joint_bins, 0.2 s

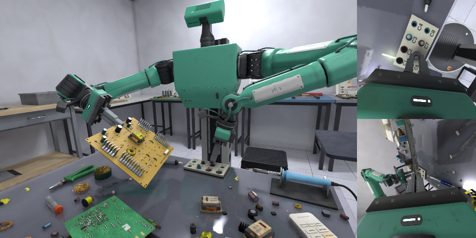R joints 66 48 -63 95 120 -71 28, 593 -141 202, -14 79 -60, 9 -59 -80, 2. L joints 91 47 -116 131 70 -53 8, 406 123 49, 5 -31 -95, -98 -18 1, 14. Torso joints 562. Base. Camera 1018 289 333, -88 -43 -21, -43 90 -5

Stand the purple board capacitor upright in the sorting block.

128 128 128 128 128 128 128 0 131 127 125 128 128 130 129 0 127 128 128 128
